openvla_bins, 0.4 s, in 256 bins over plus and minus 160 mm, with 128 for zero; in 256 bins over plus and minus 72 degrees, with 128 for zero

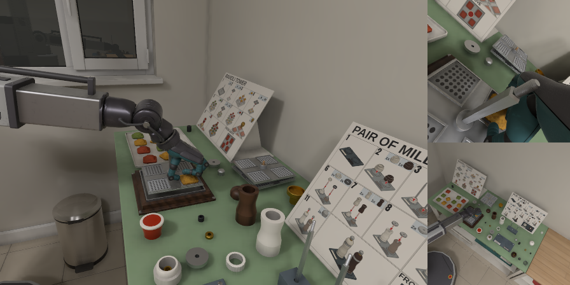R -76 108 765, -7 93 36, 93 -7 36, 26, tips 16 17 107, 16 79 105, 6 36 86, -8 31 77, -18 32 70. Base. Camera 452, 4 -92 -40

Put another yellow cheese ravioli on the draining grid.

132 113 125 128 124 126 71 128 128 128 128 128 128 128 128 128 128 128 128 128 128 128 128 128 128
